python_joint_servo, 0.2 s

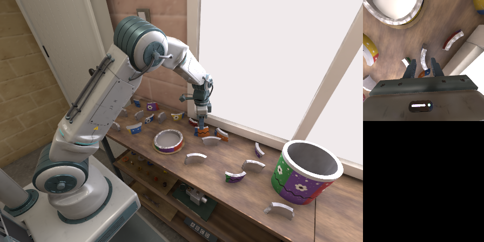R joints 29 39 25 95 -23 50 -119, 595 -114 78, 1 -4 -100, 83 56 -1, 38. Torso joints 462. Camera 35 -432 579, 63 50 -60, 61 -80 -2
arm.servo_j([0.500, 0.677, 0.430, 1.660, -0.396, 0.872, -2.070])
arm.gripper.move(0.038)
torso.move(0.462)

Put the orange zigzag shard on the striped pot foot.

arm.servo_j([0.493, 0.705, 0.416, 1.669, -0.416, 0.835, -2.063])
